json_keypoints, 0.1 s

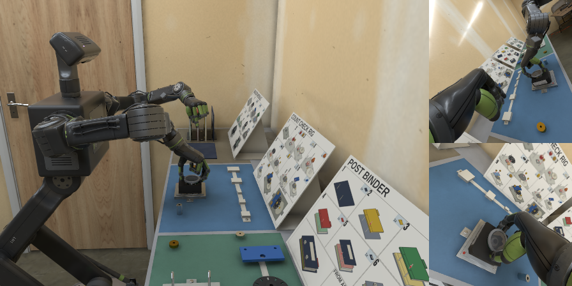R 436 -52 61, -1 -3 -100, 100 0 -1, 53, tips 16 9 124, 24 76 125, 6 77 125, -10 42 57, -22 42 52. L 456 186 193, 22 -46 -86, -37 78 -51, 0, tips 21 -44 80, 18 -45 124, 6 -43 75, -10 -40 66, -22 -39 60. Base. Camera 446 -1166 565, 6 95 -32, 100 -6 1
{"right": {"points": [437.5, -49.3, 180.8, 399.3, -52.5, 61.4, 472.2, -52.4, 60.3], "thumb": [15.6, 8.5, 124.4], "index": [23.9, 75.8, 125.1], "middle": [6.2, 77.0, 124.9], "ring": [-10.5, 42.1, 57.4], "little": [-21.8, 41.8, 52.2]}, "left": {"points": [429.5, 240.4, 296.2, 452.7, 193.4, 187.8, 460.0, 177.8, 197.9], "thumb": [21.3, -43.8, 80.3], "index": [18.0, -45.1, 123.5], "middle": [6.5, -43.2, 74.5], "ring": [-10.0, -40.0, 66.4], "little": [-22.1, -38.5, 59.9]}, "base": [0.0, 0.0, 0.000]}

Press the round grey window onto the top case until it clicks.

{"right": {"points": [438.0, -49.8, 179.9, 407.1, -53.3, 60.5, 464.9, -53.2, 59.5], "thumb": [16.0, 15.9, 123.7], "index": [23.5, 71.9, 124.8], "middle": [6.2, 75.0, 124.6], "ring": [-10.2, 41.9, 57.6], "little": [-21.5, 41.7, 52.2]}, "left": {"thumb": [21.4, -44.5, 80.5], "index": [17.7, -46.6, 123.7], "middle": [6.5, -44.1, 74.5], "ring": [-10.0, -40.0, 66.3], "little": [-21.7, -38.6, 60.1]}}
